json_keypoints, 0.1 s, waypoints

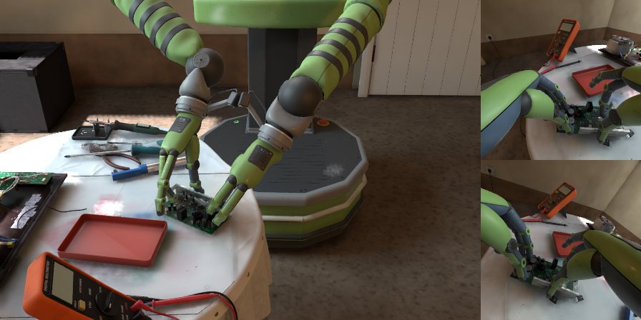R 803 -193 36, 20 8 -98, 83 -54 13, 63, tips 20 12 146, 24 126 139, 6 55 144. L 842 -127 37, -10 -49 -87, -98 21 0, 28, tips 17 -18 147, 24 -58 145, 7 -64 142. Camera 1600 -34 604, -85 -6 -52, -6 100 -2
{"right": {"points": [778.7, -202.3, 153.4, 767.9, -170.4, 30.9, 837.3, -215.4, 41.5], "thumb": [20.0, 12.0, 146.5], "index": [23.8, 126.0, 138.9], "middle": [6.2, 54.8, 143.7]}, "left": {"points": [854.9, -68.1, 140.6, 819.0, -121.9, 36.7, 865.7, -131.9, 36.8], "thumb": [16.6, -18.2, 147.2], "index": [24.3, -57.8, 144.7], "middle": [7.0, -64.2, 142.0]}}

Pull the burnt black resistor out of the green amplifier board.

{"right": {"points": [778.9, -202.9, 151.9, 775.4, -175.7, 30.3, 831.6, -212.0, 39.3], "thumb": [22.0, 29.0, 146.5], "index": [23.7, 126.2, 138.9], "middle": [6.2, 54.7, 143.7]}, "left": {"points": [852.1, -68.0, 134.2, 823.4, -123.5, 30.4, 856.0, -130.6, 30.5], "thumb": [18.3, -42.7, 147.0], "index": [20.3, -38.3, 137.0], "middle": [6.9, -60.8, 140.9]}}
